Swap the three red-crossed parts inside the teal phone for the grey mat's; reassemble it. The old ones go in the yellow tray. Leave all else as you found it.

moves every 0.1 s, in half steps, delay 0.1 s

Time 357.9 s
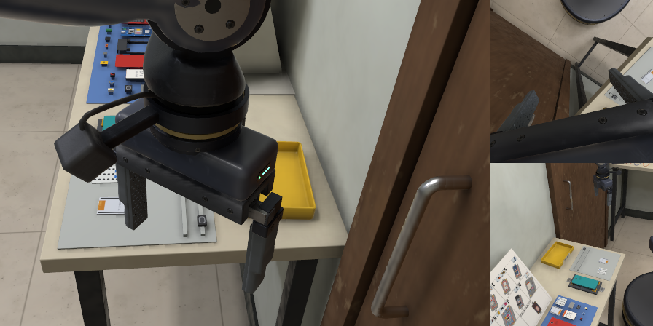C539 R498590323500600500414500551110e418509303

hold
B503504500
B510514500
B519527500
B526536500
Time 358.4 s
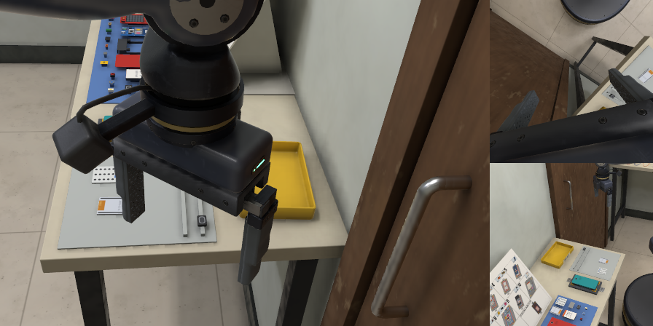C539 R496590326500600501414500551110e417509305

B530541500
B529540500
B524534500
B516522500
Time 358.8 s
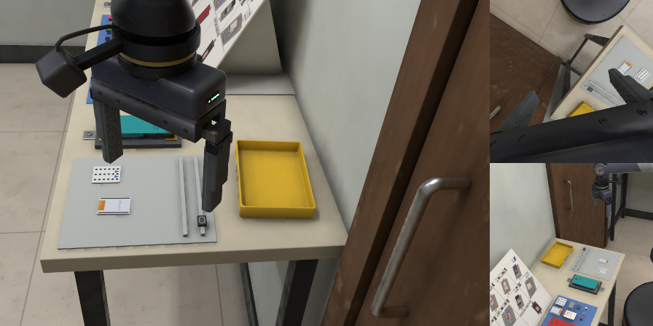C539 R487590347500600500414500551110e409509325

B507509500
hold
hold
hold
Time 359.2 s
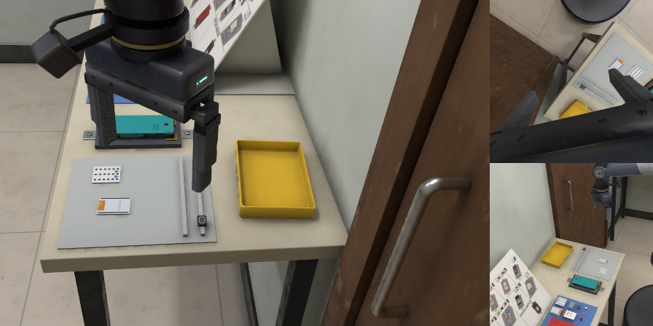C539 R486590351500600500414500551110e406509331

hold
R497500506500502500500
R494500514500504500500
R489498534500512500500
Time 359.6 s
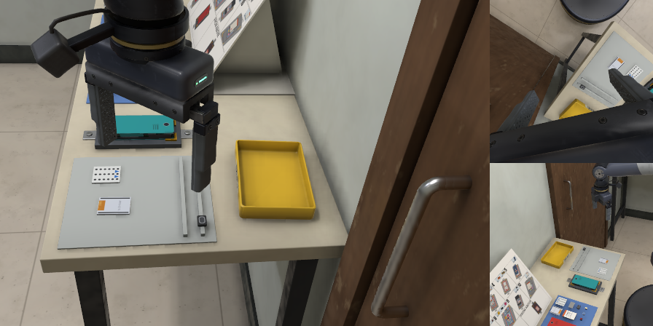C539 R485590353500600500415500552110e406509331

R482498558500520500500
R475500577500524500500
R474502586500528500500
R472506591500530500500
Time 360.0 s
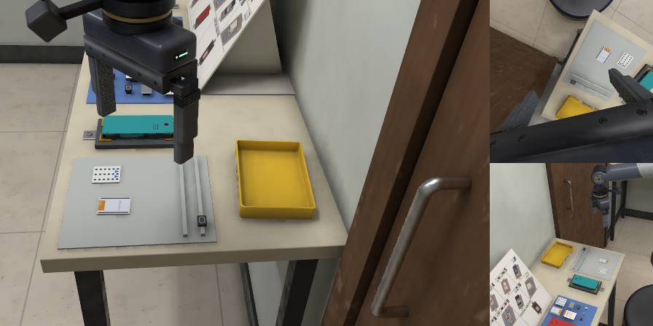C539 R480590366500600500423500564110e405509333

R471512592500530500500
R472524591503530500500
R472538594503530500500
R471552592500530500500
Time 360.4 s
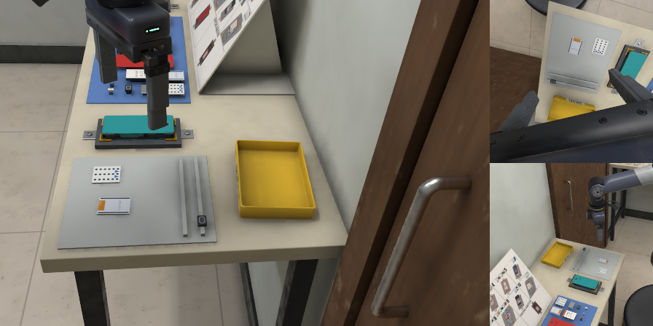C539 R474594386500600500440500580110e406510339

R472562591500530500500
R472566591503530500500
R472566591503530500500
R472558591500528500500
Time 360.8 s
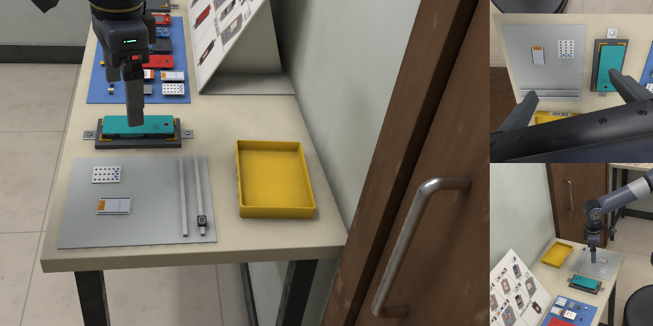C539 R466610409500600500463500593110e412515353

R472550591500528500500
R476534578503526500500
R481520562503522500500
R488510541503514500500
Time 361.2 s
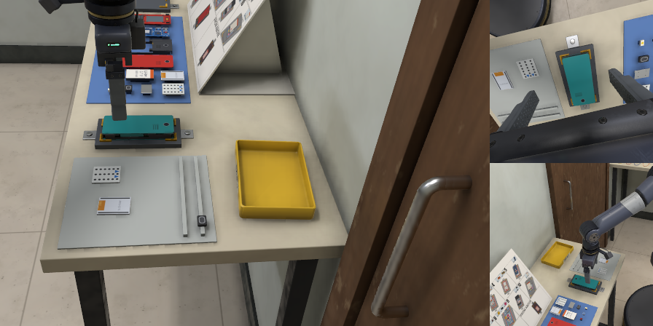C539 R460618426500600499482501598110e415521365

R493502521501508499500
hold
hold
hold
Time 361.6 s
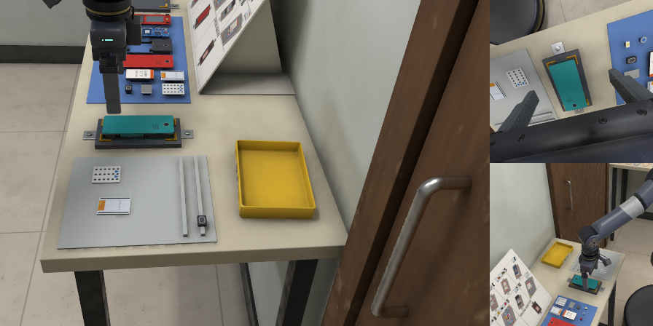C539 R459619429500600500485500599110e415522367

hold
hold
R501498496
hold
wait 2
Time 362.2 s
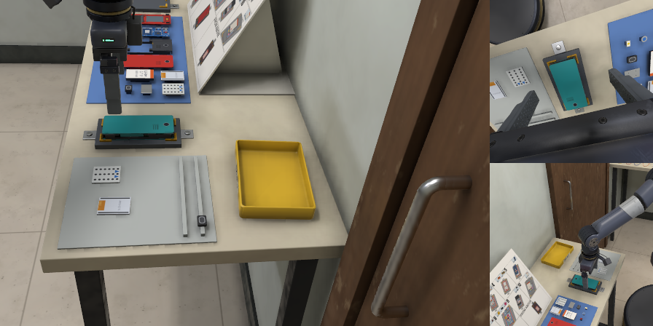C539 R459618429500600500485500599110e415522366

R504502496500500500460
R514506494500500503460
R530518490500502503460
R538532487500502500464
R530544490500502500500
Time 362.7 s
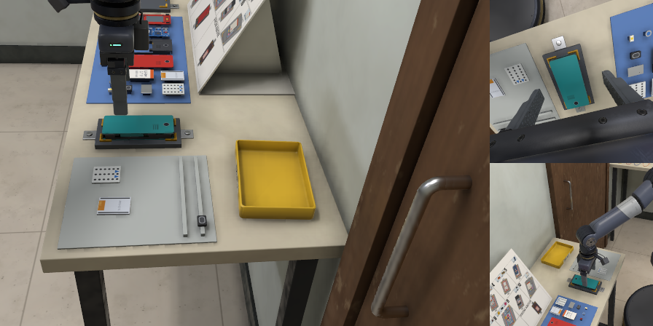C539 R462621428499600500486500599087e418523367

R517550494
R506548497
R501538499
R500522497
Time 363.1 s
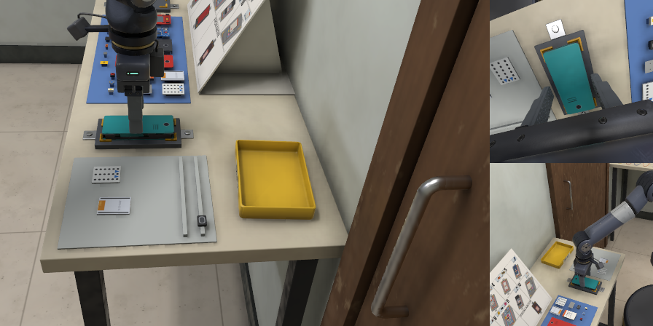C539 R467632427499600500486500599060e423528371

R500512497
R499504499
R499502499
hold
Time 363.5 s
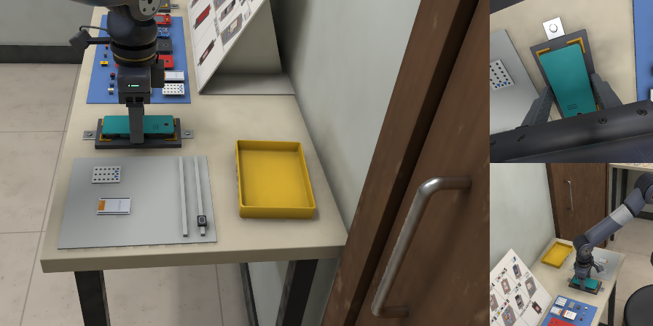C539 R467635427499600500486500599060e424528372

hold
R500498500500500500481
hold
hold
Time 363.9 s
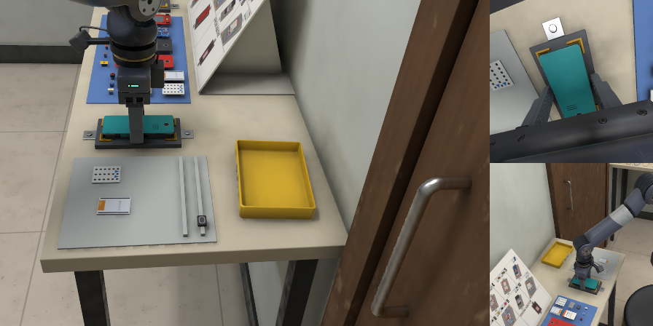C539 R467635427499600500486500599052e424529372

hold
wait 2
R500494497
R500488497
R500474497
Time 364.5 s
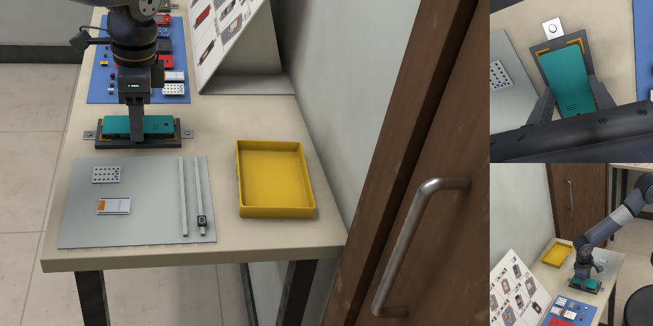C539 R467634427499600500486500599051e423528371

R504470499
R525474503
R550484507
R575492509
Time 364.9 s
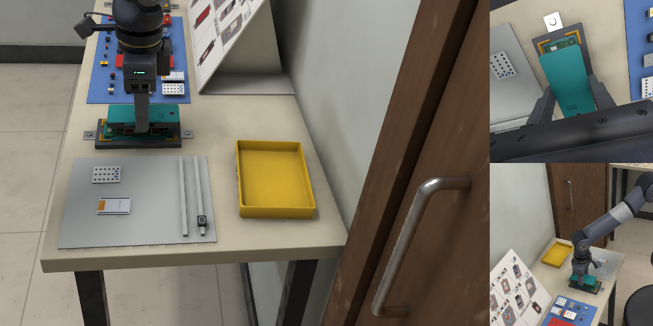C539 R471629427499600500486500599051e424528371

R593498514
R603500515
R602504514
R591512511
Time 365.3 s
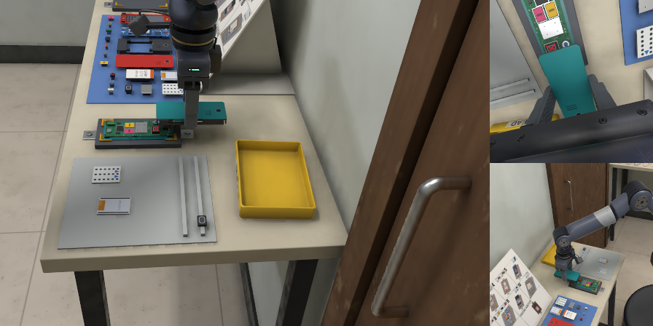C539 R494629432499600499486500599051e438542376

R572524509
R545532505
R521534504
R506524500
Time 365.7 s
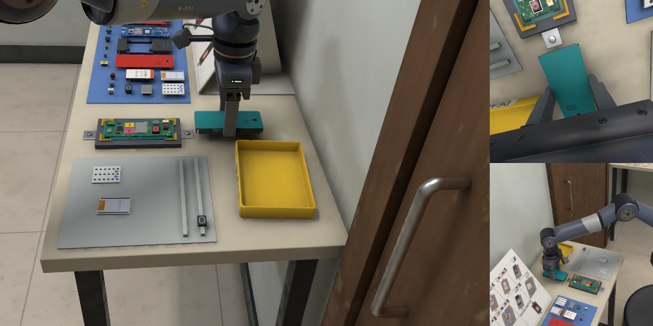C539 R505636434499600499486500599051e446553379

R500514500
R499504499
R499502499500500500510
R499500499500500500506
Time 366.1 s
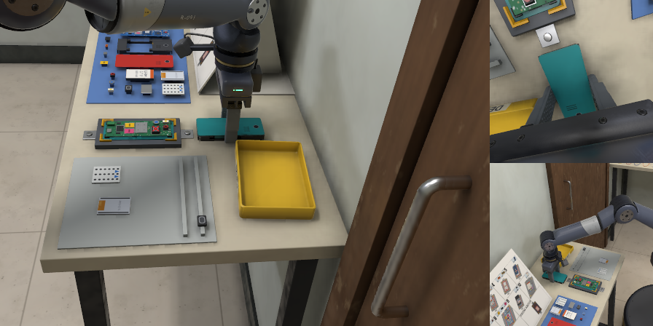C539 R505638434499600500486500599052e446554379

hold
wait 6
R497498500
hold
hold
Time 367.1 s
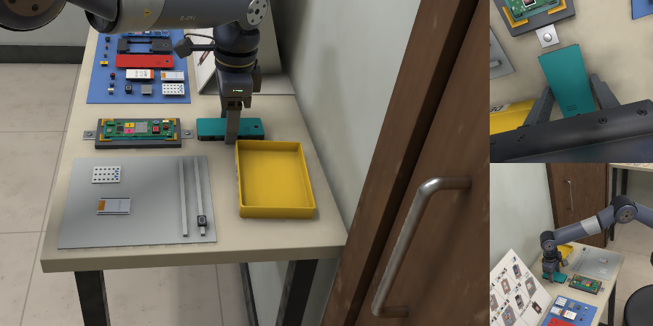C539 R505638434499600500486500599057e446554379

hold
R500494497
R500488497
R497476497501502499500
R494466497501506499500
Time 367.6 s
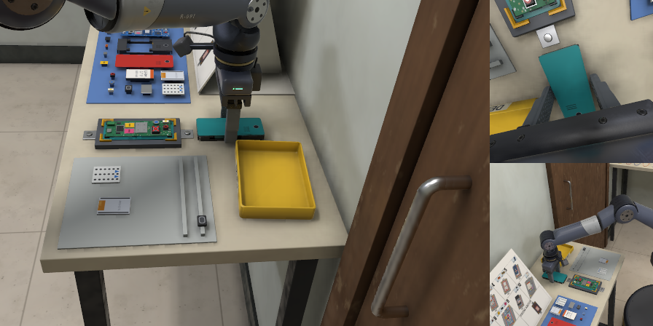C539 R505637434499600500487500599057e445552379

R483466494500520500500
R473474490500538500462
R462482487500554500500
R453492485500566500500
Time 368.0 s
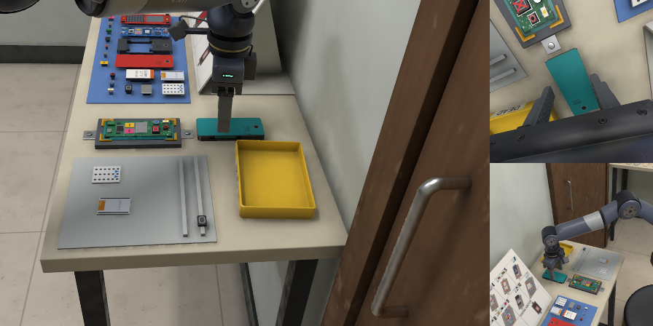C539 R501630432500600500508500600052e441545376

R449498483500572500500
R450498482500574500500
R450498482500574500500
R450498482500574500500
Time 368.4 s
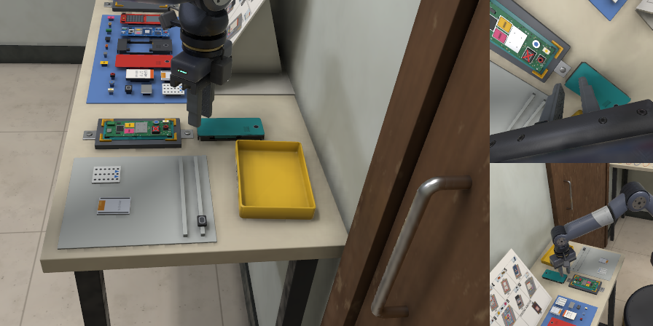C539 R490630429500600500558500581019e435536373

R448498482499574501500
R449498483499574501500
R455498483500568500500
R462498485500558500500
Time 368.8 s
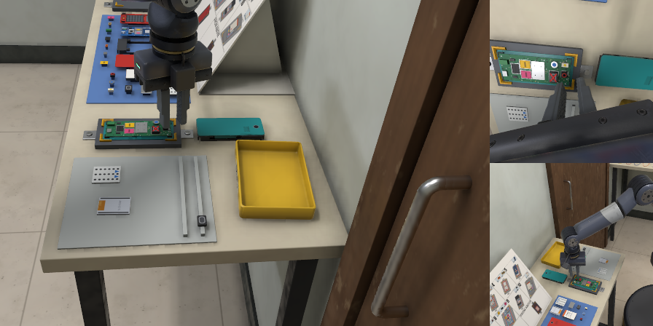C539 R480630425499600500593501538019e428530370

R474498492500538500500
R486500494500520500500
R494500497500508500500
hold
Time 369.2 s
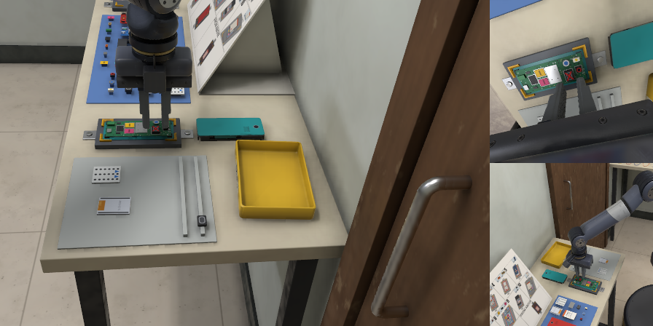C539 R475630423500600500599500514019e426528369

hold
R500498497
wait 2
R500508500
R500516500
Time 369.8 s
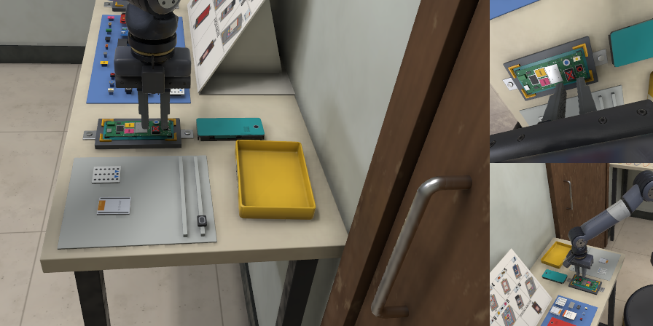C539 R475630423499600500599501514019e426528369

R500516497
R500512497
R501508499
hold
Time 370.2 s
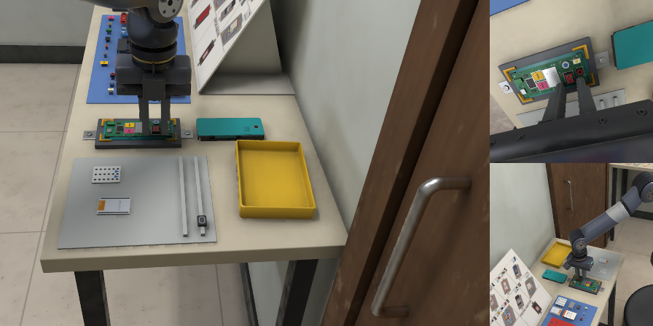C539 R475633423499600500599501514019e427529370

R499500499
R499500499500500500490
hold
hold
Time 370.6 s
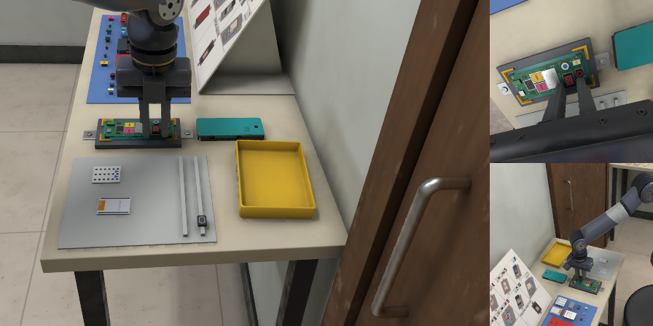C539 R475634423499600500599501514016e427529370

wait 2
R499498499500500500497
R499498499500500500497
R499498499500500500497
R500498497500500500497
R501498499500500500497
R501500499500500500497
R499498499500500500497
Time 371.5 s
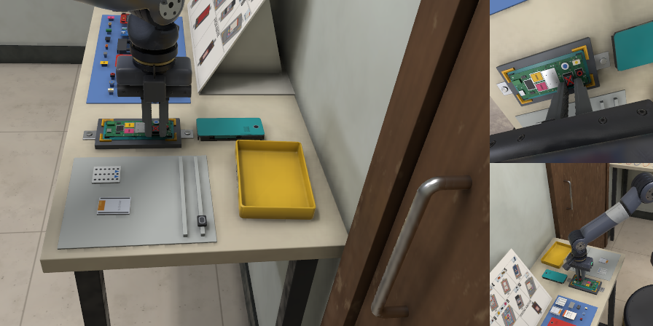C539 R475634423499600500599501514012e427529370

R499492499501500499497
R501484499501500499497
R503476497500500500497
R518476493500500500497
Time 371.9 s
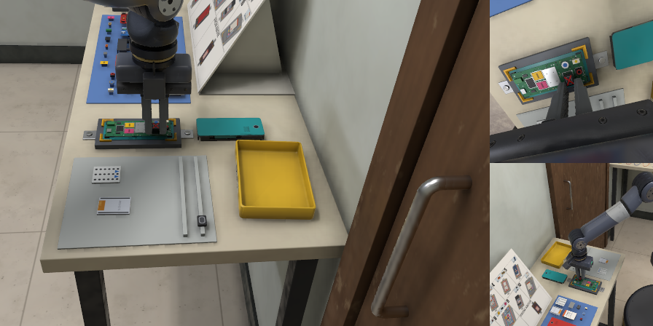C539 R475632423500600500599500514012e427529370

R541484487500502500497
R564492481500504500497
R580496475500504500497
R590500474500506500497
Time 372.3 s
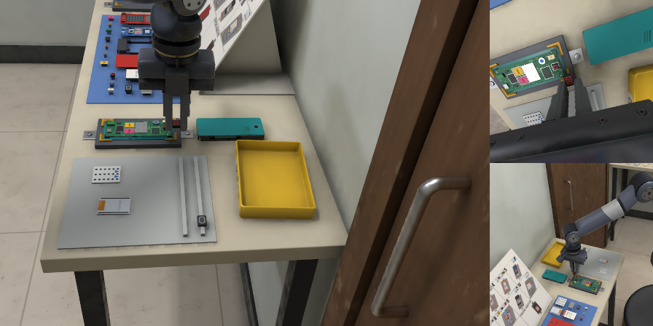C539 R489629420499600500599501511012e433532368

R596500474500506500497
R593498474500504500497
R589498473500504500497
R576504477500504497497
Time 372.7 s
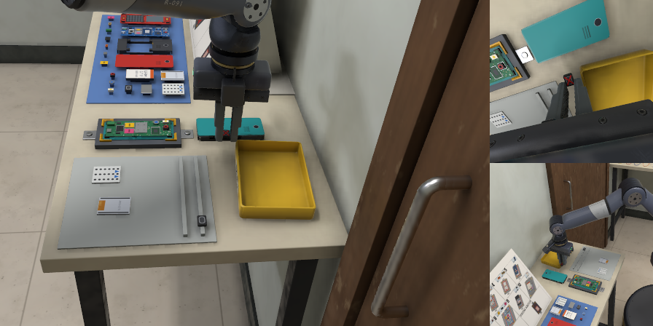C539 R507629416499600500600501508012e442539368

R554514486500504497497
R528522491500502500497
R511530494500500500497
R501526499500500497497
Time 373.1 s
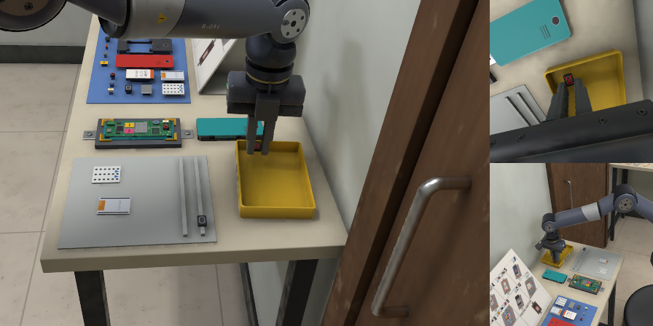C539 R518634413499600500600501506012e451549368

R499516499500500497497
R499506499500500500497
R499504499500500500497
R499502499500500500505
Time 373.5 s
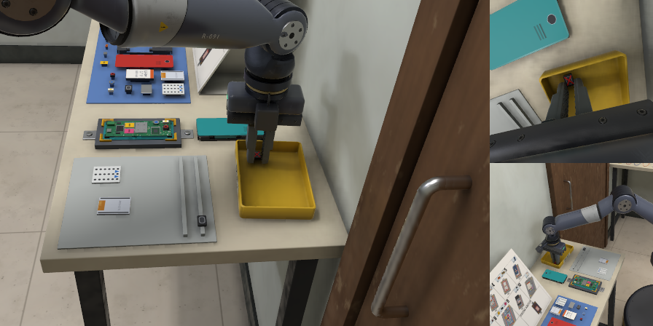C539 R518637413500600500600500506012e451550369

hold
hold
hold
hold
hold
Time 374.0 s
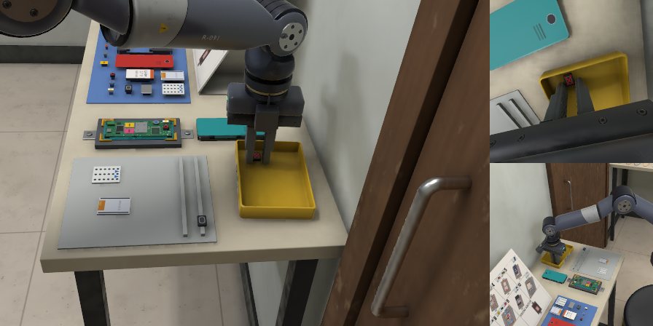C539 R518637413500600500600500506017e451550369

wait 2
R499492499
R499486499
R497476497
R493470490
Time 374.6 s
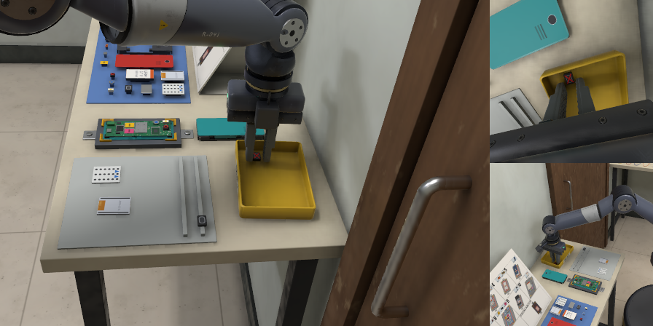C539 R518634413500600500600500506017e451549368

R481474468500498500500
R469484444500498500503
R459492422500496500500
R451498410500494500500
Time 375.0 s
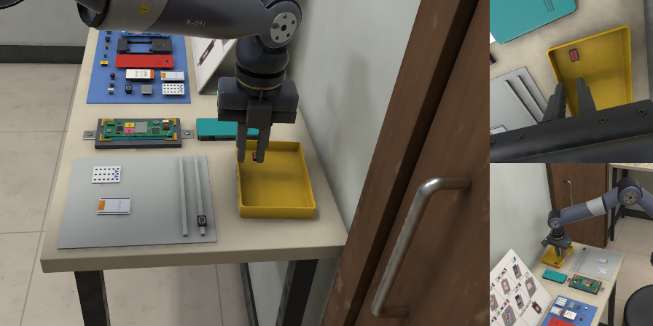C539 R513630404500600500600500507020e447541364

R449498401
R449498404500496500500
R451500413500494500500
R457500421
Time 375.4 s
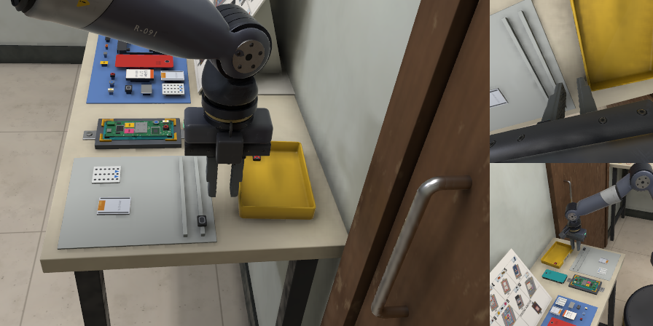C539 R502631381500600500599500512020e437526350

R473502448499498501500
R484504473
hold
R499498496500500500500
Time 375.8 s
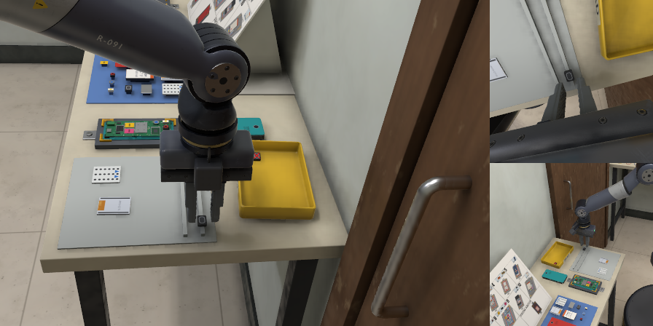C539 R498631373500600500599500513020e434523346

hold
R500500500
hold
R500508500
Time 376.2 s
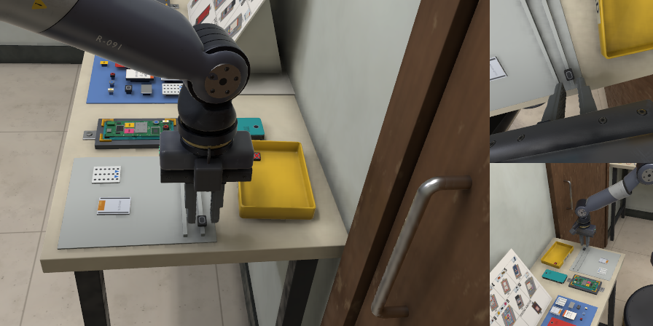C539 R498631373500600500599500513020e434523346

R499516499500498500500
R499518499
R499512499
R499508499
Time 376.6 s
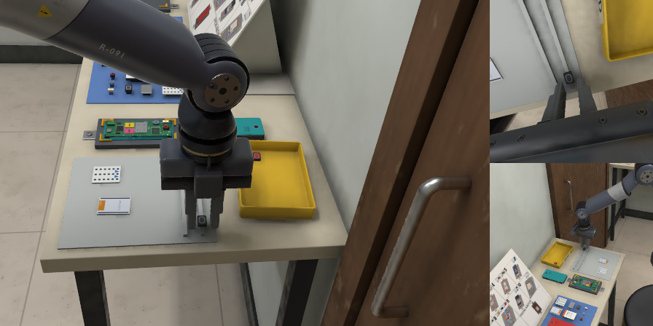C539 R498635373500600500599500514020e436524347

hold
R500502500
R500500500501500501489
hold
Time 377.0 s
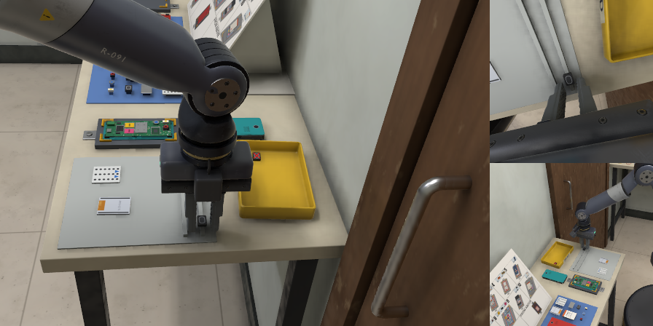C539 R498635373499600500599501514015e437525347

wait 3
R499498499500500500497
R499498499500500500497
R499500499500500500497
R499500499500500500505
hold
hold
R499494501
R497488506
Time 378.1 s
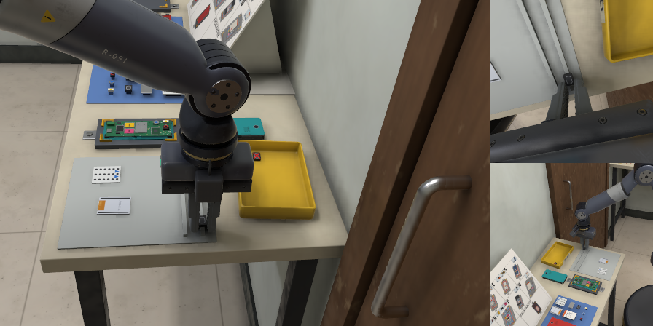C539 R498635373499600500599501514012e437525347

R492480520
R482476538
R472480562
R467488579
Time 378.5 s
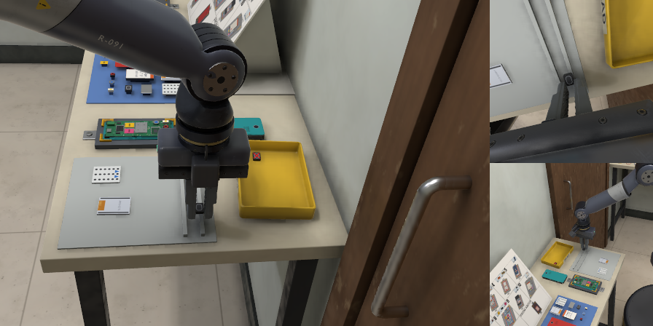C539 R495631379499600500599501514012e433523350

R462494589
R460498589
R460498589
R462498589
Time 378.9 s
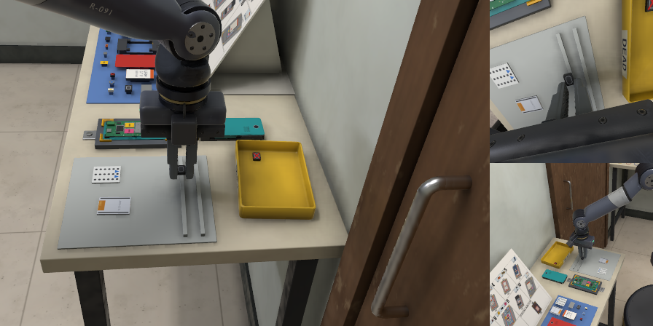C539 R487630396499600500599501514012e430524356

R461500591
R462500586
R469502571
R478506551
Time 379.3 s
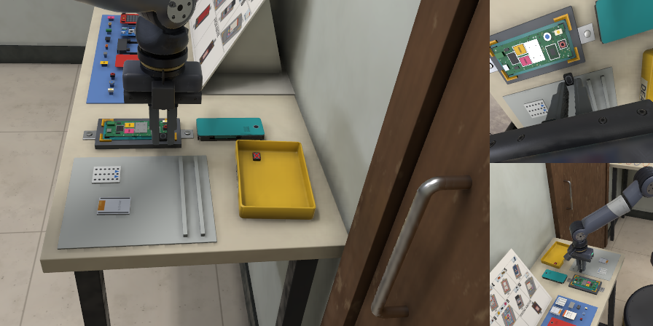C539 R479630416499600500599501514012e427527365

R486508528
R494510511
hold
R500500497
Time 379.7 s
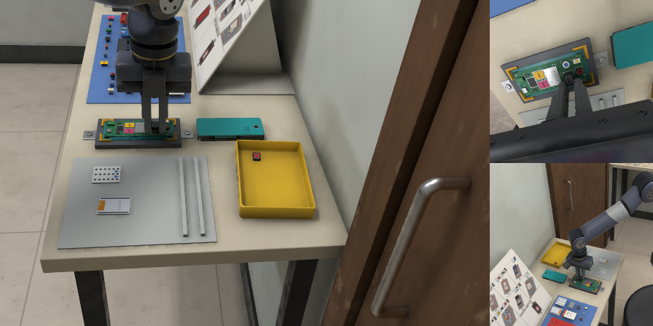C539 R475632423499600500599501514012e427529370

hold
hold
R500502497
R500506497
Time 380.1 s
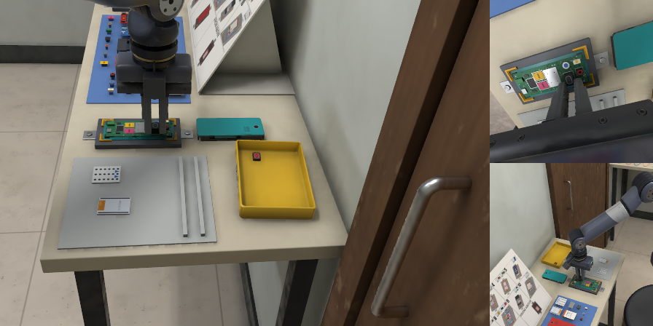C539 R475632423499600500599501514012e427529370

R500506497
R500504497
hold
R499502499500500500510
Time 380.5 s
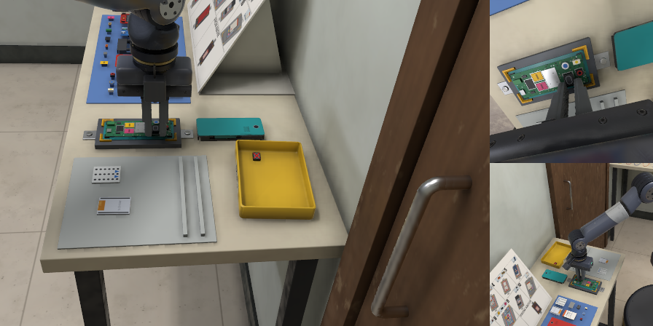C539 R475634423499600500599501514012e427529370

R499500499500500500505
hold
hold
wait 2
R499494499
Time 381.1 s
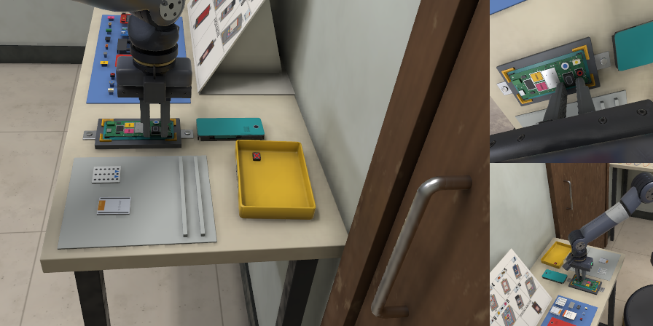C539 R475634423499600500599501514017e428529370

R499488499500498500500
R497482500500486500500
R496480501500472500500
R492486503500452500500
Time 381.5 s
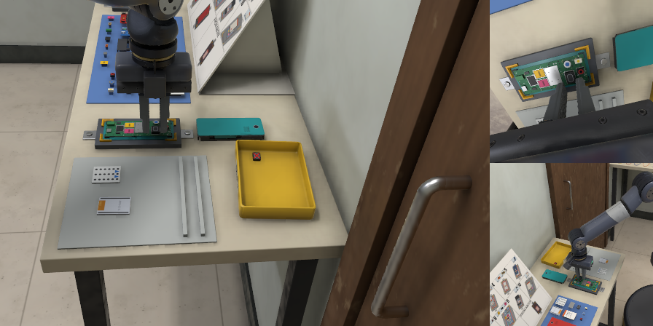C539 R475631423499600500598501521017e427529370

R489496503500436500533
R487500504501428499500
R486498506501424499500
R486498506500422500500
